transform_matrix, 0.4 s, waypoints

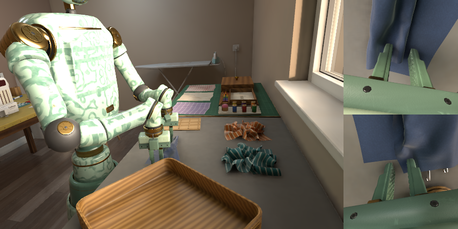R 384 -112 14, 0 0 -100, 97 25 0, 20. L 364 88 17, -1 0 -100, -98 -20 1, 26. Base. Camera 670 -792 454, -28 90 -33, 96 27 -8
right matrix: -0.254 0.967 -0.002 0.384 0.967 0.254 -0.003 -0.112 -0.002 -0.003 -1.000 0.014; gripper: 0.020
left matrix: 0.196 -0.980 -0.008 0.364 -0.980 -0.196 0.005 0.088 -0.006 0.007 -1.000 0.017; gripper: 0.026
base: 0.000 0.000 0.000

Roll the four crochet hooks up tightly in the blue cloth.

right matrix: -0.252 0.968 -0.002 0.383 0.968 0.252 -0.003 -0.112 -0.003 -0.002 -1.000 0.015
left matrix: 0.196 -0.980 -0.008 0.363 -0.980 -0.196 0.005 0.088 -0.006 0.007 -1.000 0.017; gripper: 0.020
